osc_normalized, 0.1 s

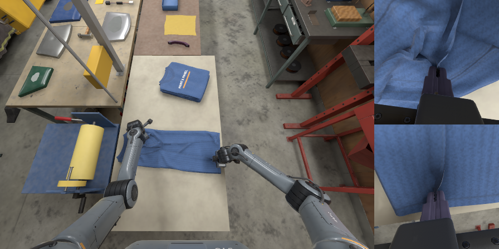R 336 -195 20, 0 0 -100, 100 -1 0, 3. L 488 282 29, 0 0 -100, 77 63 0, 4. Base. Head 0 69. Camera 216 0 980, 36 0 -93, 0 -100 0

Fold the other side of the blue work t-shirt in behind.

[-0.003, -0.001, 0.012, 0.000, 0.000, 0.000, 0.95, -0.020, 0.007, 0.037, 0.000, 0.000, -0.032, 0.95, 0.000, 0.000, 0.000, 0.000, 0.000]
